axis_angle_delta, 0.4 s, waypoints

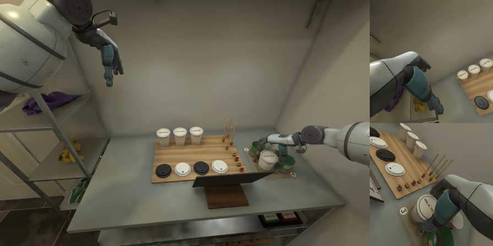R 638 -549 127, 3 -2 -100, 90 44 2, 95, tips 21 0 153, 34 115 155, 9 115 155. L 743 196 562, 0 0 -100, -100 0 0, 119, tips 22 14 152, 30 -130 154, 6 -130 154. Base. Camera 140 -11 747, 81 -10 -58, -12 -99 0

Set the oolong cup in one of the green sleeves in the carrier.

right position: 2.0 5.4 3.0; rotation: 0.03 0.17 -0.99 2.4; gripper: 10.8; thumb: 0.1 -0.7 0.0; index: 0.0 0.7 0.0; middle: 0.0 0.7 0.0
left position: -0.1 0.0 0.0
base: 0.0 0.0 0.0
